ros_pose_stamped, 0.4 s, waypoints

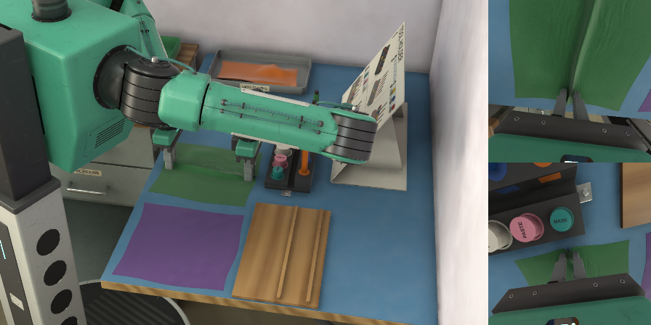R 387 -258 13, -1 0 -100, -91 -42 1, 14. L 298 -65 13, 0 0 -100, -91 -42 0, 14. Base. Camera -768 -1149 1158, 63 49 -60, 62 -79 0
right_pose: {position: {x: 0.3867, y: -0.2580, z: 0.0134}, orientation: {x: 0.843, y: -0.538, z: -0.002, w: 0.003}}
right_gripper: {position: 0.0135}
left_pose: {position: {x: 0.2976, y: -0.0647, z: 0.0133}, orientation: {x: 0.841, y: -0.541, z: 0.001, w: 0.001}}
left_gripper: {position: 0.0136}
base: {forward: 0.0000, left: 0.0000, turn_left: 0.000}

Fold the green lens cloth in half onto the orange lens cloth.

right_pose: {position: {x: 0.3860, y: -0.2588, z: 0.0114}, orientation: {x: 0.841, y: -0.540, z: -0.003, w: 0.004}}
right_gripper: {position: 0.0130}
left_pose: {position: {x: 0.2978, y: -0.0642, z: 0.0116}, orientation: {x: 0.841, y: -0.541, z: 0.000, w: 0.003}}
left_gripper: {position: 0.0133}
base: {forward: -0.0001, left: 0.0001, turn_left: 0.000}
